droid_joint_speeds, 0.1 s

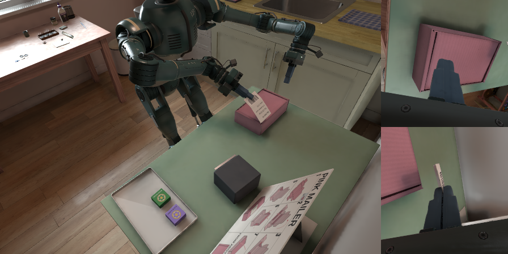R joints 101 28 -115 123 20 -68 20, 513 -28 171, 85 26 -46, 47 3 88, 0. L joints 65 44 -53 83 91 -85 35, 550 199 145, 11 -49 -87, 1 -87 49, 0. Torso joints 358. Base. Camera 915 -695 783, -53 46 -71, 70 71 -7

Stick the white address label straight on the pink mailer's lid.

[-0.18, -0.76, 0.12, -0.21, 0.04, -0.59, 0.25, 1.00, -0.01, 0.00, 0.00, 0.00, -0.01, 0.01, 0.00, 0.99, 0.008, 0.000, 0.000, 0.00]
